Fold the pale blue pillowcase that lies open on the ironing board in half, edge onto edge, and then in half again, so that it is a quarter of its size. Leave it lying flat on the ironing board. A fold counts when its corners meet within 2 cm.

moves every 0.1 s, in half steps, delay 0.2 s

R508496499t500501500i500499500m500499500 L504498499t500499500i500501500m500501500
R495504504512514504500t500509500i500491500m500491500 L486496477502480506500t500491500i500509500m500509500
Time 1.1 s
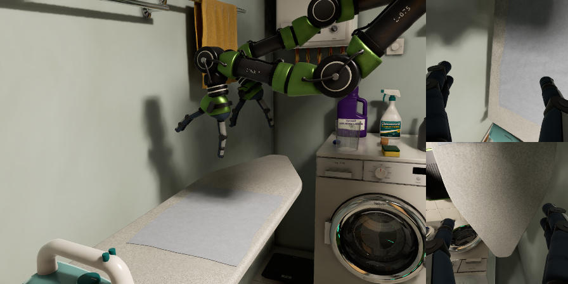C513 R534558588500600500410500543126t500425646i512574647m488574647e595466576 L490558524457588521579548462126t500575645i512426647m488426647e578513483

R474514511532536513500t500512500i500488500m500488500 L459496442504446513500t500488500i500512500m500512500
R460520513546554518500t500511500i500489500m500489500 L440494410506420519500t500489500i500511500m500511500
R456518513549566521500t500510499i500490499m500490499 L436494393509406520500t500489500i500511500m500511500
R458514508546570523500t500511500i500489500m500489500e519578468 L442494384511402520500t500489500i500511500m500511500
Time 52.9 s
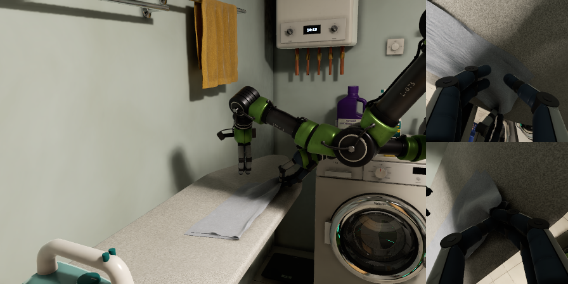C513 R556603553438574528577550540000t500494641i512502642m488501647e690574556 L524589551500600497498503600019t500519646i512483647m488482647e592557486

L538506574500526500500
L530504557500522500500
L518502536
hold
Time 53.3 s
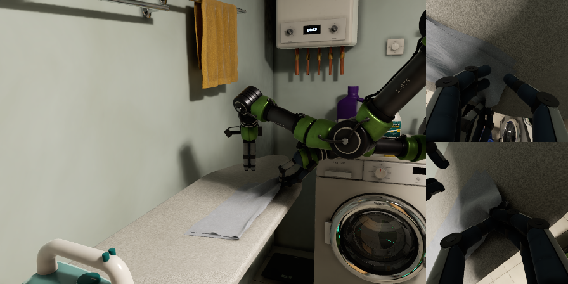C513 R556603553438574528577550540000t500494641i512502642m488501647e690574556 L530591564499600497513503599019t500519646i512483647m488482647e592554493

hold
L502498499502500499500
hold
hold
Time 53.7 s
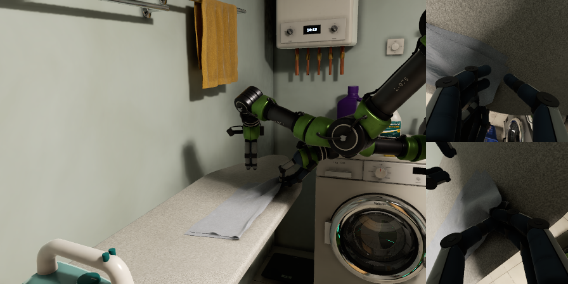C513 R556603553438574528577550540000t500494641i512502642m488501647e690574556 L532591568499600497518503598019t500519646i512483647m488482647e592552495

Rm500475484
Rt500514493i500494497m500484490
Rt500500501i500505502m500502497
Rt500489504i500514505m500514500
Rt500487504i500515504m500516500
Rt500487504i500513504
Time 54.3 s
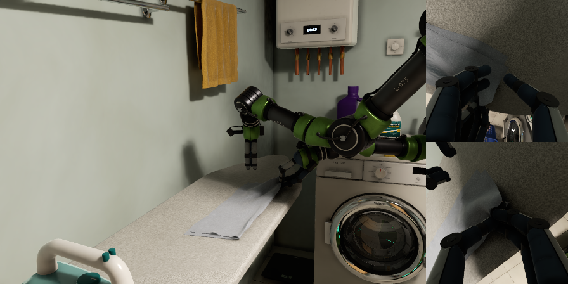C513 R556603553438574528577550540000t500494641i512503642m488502646e690574556 L532591568499600497518503598019t500519646i512483647m488482647e592552495

Rt500495502i500505501m500507501
hold
R503496497t500501500 L504502499498500501500
R515480493i500499500 L510520499486500503500
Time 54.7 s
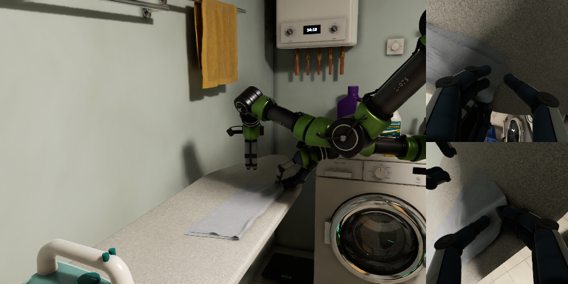C513 R556603553438574528577550540020t500481646i512518647m488517646e690574556 L532591568499600497518503598019t500519646i512483647m488482647e592552495

R526462489499500498500 L519540500474500505500
R536452494496504493500 L524550502466500505500
R539456502491506486500 L524550502466500505500
R529470505491506486500 L517534501476500504500
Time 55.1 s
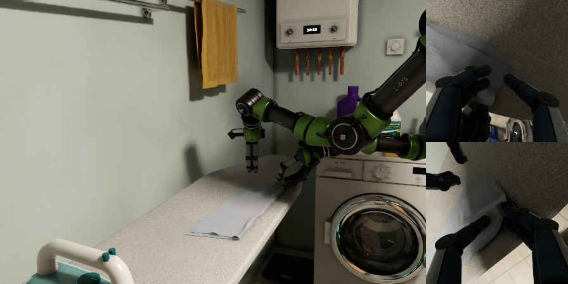C513 R559598552439574528578549539019t500482646i512517647m488517647e692574556 L534596567498599486517514598019t500519646i512483647m488482647e593551498

hold
hold
R501496497
hold
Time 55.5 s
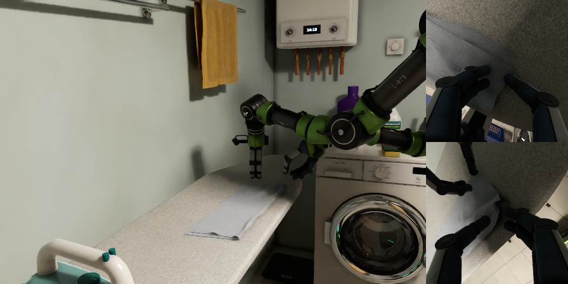C513 R563595553444579526581546535018t500482646i512517647m488517647e693574556 L535600568496597476517524596019t500519646i512483647m488482647e593550501

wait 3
R501500497 L501500497
R501500496
hold
hold
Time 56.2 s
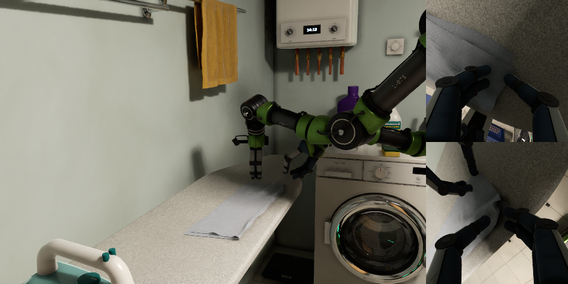C513 R563595553444579526582546535018t500482646i512517647m488517647e693574556 L535600567496597476517524596019t500519646i512483647m488482647e594550501

hold
hold
L502512499
L500524500
L500528500
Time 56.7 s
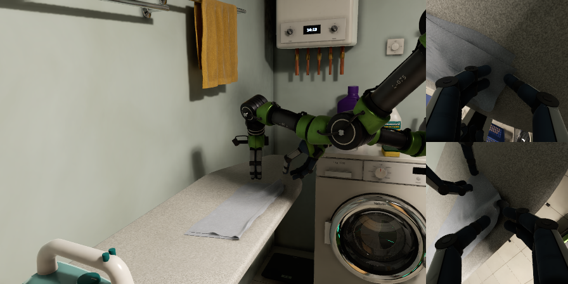C513 R563595553444579526582546535018t500482646i512517647m488517647e692574556 L535600567496597476517524596019t500519646i512483647m488482647e594550501

L499524498
L501514497
hold
hold
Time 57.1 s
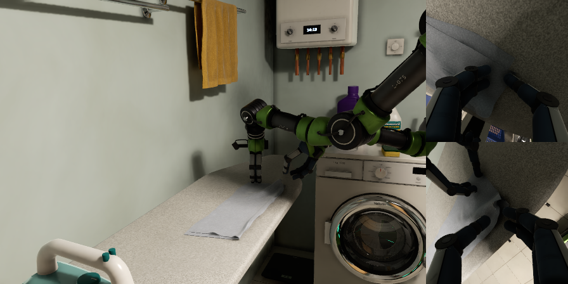C513 R563595553444579526582546535018t500482646i512517647m488517647e692574556 L535604568496597476517524595019t500519646i512483647m488482647e594550501

L501504497498500501500
hold
hold
hold
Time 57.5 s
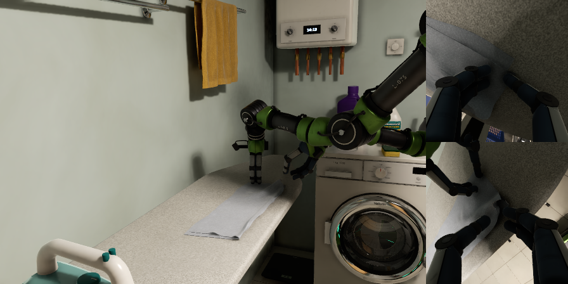C513 R563595553444579526582546535018t500482646i512517647m488517647e692574556 L535605568496597476517524596018t500518645i512483647m488482647e594550501

hold
L501502496
L501500496
hold
Lt500502500
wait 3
Lt500501501
L497500499
L494500500
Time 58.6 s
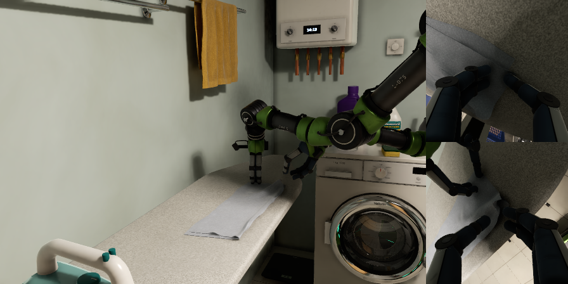C513 R563595552444579526582546535018t500482646i512517647m488517647e692574556 L535605568496597476517525595018t500518645i512483647m488482647e594550501

L488500502
L486500503
L484500503
L484500503
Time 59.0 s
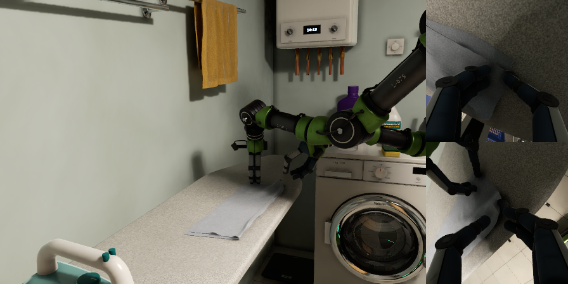C513 R563595552444579526582546535018t500482646i512517647m488517647e692574556 L534605568496597476517525595018t500518645i512483647m488482647e592549502

L484500503
L484500503t500502501
L486500503
L486500503
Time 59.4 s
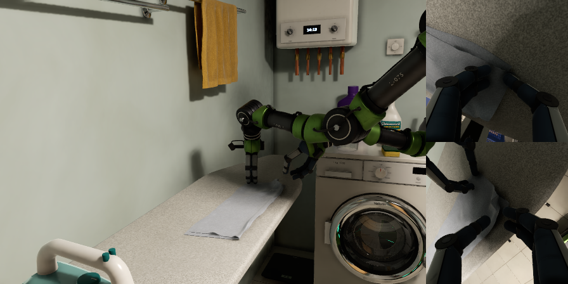C513 R563595553444579526582546535018t500482646i512517647m488517647e692574556 L532605569496597476517525595017t500517645i512483647m488482647e591547503

L489500504
Lt500503501
L494500500
L497500499
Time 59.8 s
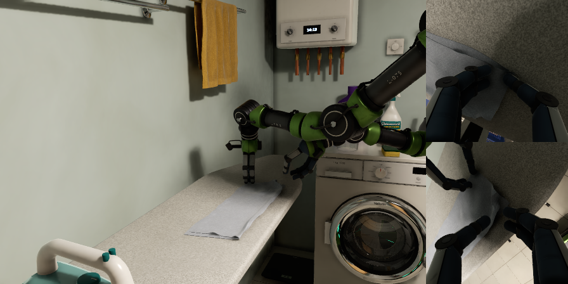C513 R563595552444579526582546535018t500482646i512517647m488517647e692574556 L529605569496597476517525595017t500517645i512483647m488482647e589545504

hold
hold
R486502509496504493500t500497500i500504500m500503500 L499502498506500500500
R472506516489506487500t500492500i500508500m500508500 L499502496512500498500
R458508525485510480500 L499502496518500498500
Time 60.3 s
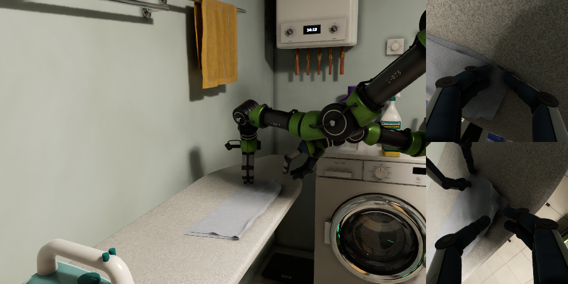C513 R563595553444579526582546535019t500482646i512517647m488517647e692574556 L529605569496597476517525595018t500518645i512483647m488482647e589544504

R450510527482510479500 L501504496520500497500t500504501
R447510531482512477500 L501504496520500497500
R449512530482510477500 L501502496520500497500
R460518524488508483500 L501502496518500496500
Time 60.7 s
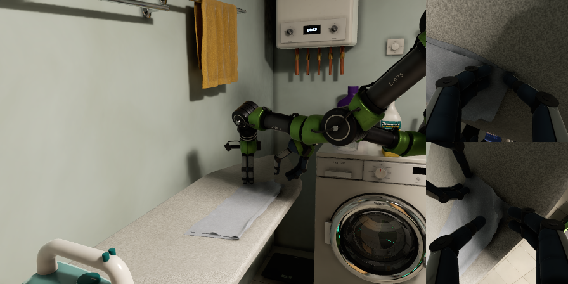C513 R556597556454586522588540527033t500474646i512524647m488525647e683574555 L529605569497599485517516597018t500518645i512483647m488482647e589547501

R475528515 L501502497518500496500
R487532506 L503502497514500497500
R495526504
R499516503
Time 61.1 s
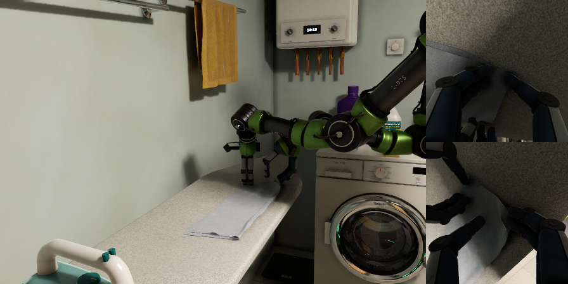C513 R550600560463591517592533521034t500474646i512525647m488525647e672573555 L528605569499600495518505598018t500518646i512483647m488482647e590550497

hold
R502504499 L503500501
hold
Lt500502501
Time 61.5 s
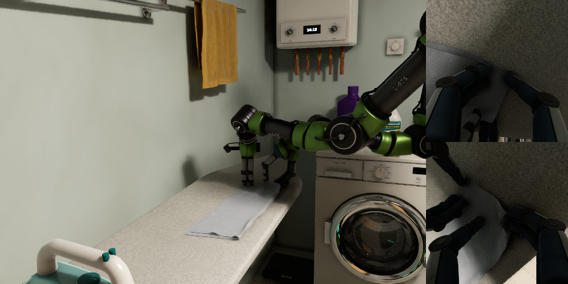C513 R549603560463591517592533521034t500474646i512525647m488525647e671573555 L529606569499600497518503598019t500519646i512483647m488482647e591551496

Li500499500
R504500499 Lt500501500
R508500497
R511502494
R513502494
R513502494
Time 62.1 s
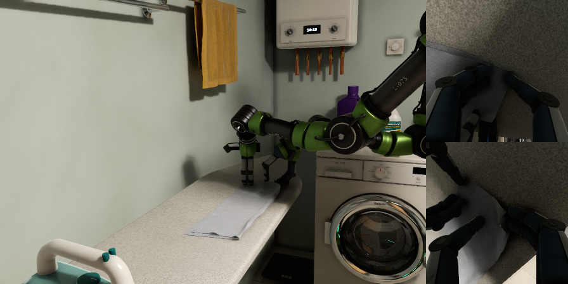C513 R550603560463591517592533521034t500474646i512525647m488524646e672573555 L529606569499600497518503598019t500519645i512483647m488482647e591551496

R513504496m500503501
R515504495m500504501 L502500499
R515504493 Lt500501501
R515504493m500506502
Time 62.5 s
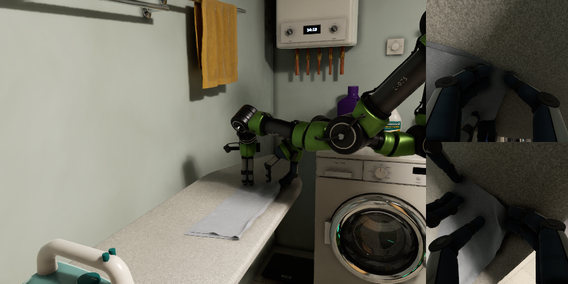C513 R552604559463591518592533521032t500474646i512525647m488521646e674574555 L529606569500600497518503598019t500519645i512483647m488482647e591551496

R513506494m500507502
Rm500509503
hold
Rm500512503
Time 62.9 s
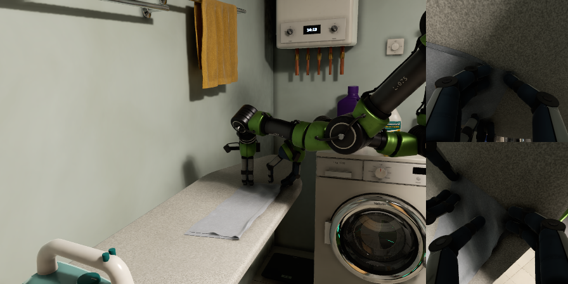C513 R553604559463591518592533521032t500474646i512525647m488520645e675574555 L529606569499600497518503598018t500518646i512483647m488482647e591551496

Rm500513503 Lt500501500
Rm500514503
Rm500515503
R506502498499500498500m500516503 L501494497
R507484496m500517503 L499468492
R509466495499498496500m500517503 L495438479
R509460495498498494500m500515503 L480418448t500499500
R508464493498500494500m500508501 L469420413
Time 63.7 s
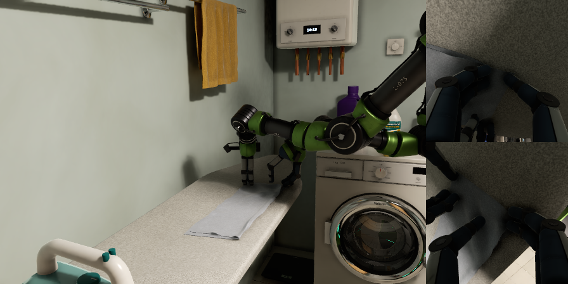C513 R554603559463591517592533521033t500474646i512525647m488523646e676574555 L529605569500600497518503598019t500519646i512483647m488482647e591551496

R508478493497500492500m500494499 L458442388
R506488492494500489500m500489498 L451464375
R506494492493500485500m500489498 L448484372
R504496494492500482500 L448494372
